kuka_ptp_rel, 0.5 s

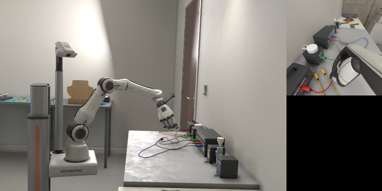R joints -17 27 80 -73 90 120, 748 19 67, 51 -10 -85, -26 -97 -4, 0, tips 25 57 150, 27 76 153, 9 61 102, -14 58 91, -30 56 82. Torso joints 299. Base. Camera 13 -1872 507, 24 96 -11, 97 -24 3

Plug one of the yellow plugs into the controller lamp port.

PTP_REL {A1 -10.86, A2 2.03, A3 -0.30, A4 -3.98, A5 8.50, A6 3.12}
SET_thumb({thumb_x -0.5, thumb_y 2.7, thumb_z 0.6})
SET_index({index_x 0.1, index_y -2.2, index_z 0.4})
SET_middle({middle_x -0.7, middle_y 0.0, middle_z -1.5})
SET_ring({ring_x 0.2, ring_y 0.4, ring_z -1.5})
SET_little({little_x -0.3, little_y 0.7, little_z -1.3})
